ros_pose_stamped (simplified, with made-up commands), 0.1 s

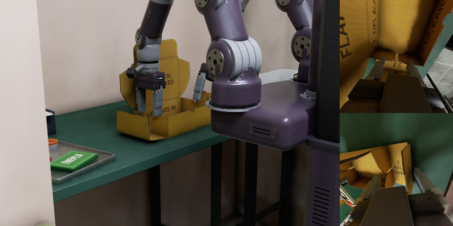R 445 -160 60, -1 39 -92, 3 -92 -39, 94. L 438 114 77, 1 0 -100, -100 -3 -1, 60. Base. Camera -617 1068 443, 69 -68 -26, -71 -71 -1
right_pose: {position: {x: 0.4451, y: -0.1598, z: 0.0600}, orientation: {x: -0.980, y: -0.017, z: 0.002, w: 0.200}}
right_gripper: {position: 0.0935}
left_pose: {position: {x: 0.4383, y: 0.1139, z: 0.0766}, orientation: {x: -0.718, y: 0.696, z: -0.002, w: 0.005}}
left_gripper: {position: 0.0602}
base: {forward: 0.0000, left: 0.0000, turn_left: 0.000}

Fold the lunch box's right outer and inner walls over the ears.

right_pose: {position: {x: 0.4464, y: -0.1591, z: 0.0599}, orientation: {x: -0.980, y: -0.017, z: 0.003, w: 0.200}}
left_pose: {position: {x: 0.4383, y: 0.1137, z: 0.0653}, orientation: {x: -0.718, y: 0.696, z: 0.002, w: 0.000}}
left_gripper: {position: 0.0612}
base: {forward: -0.0001, left: -0.0001, turn_left: 0.000}
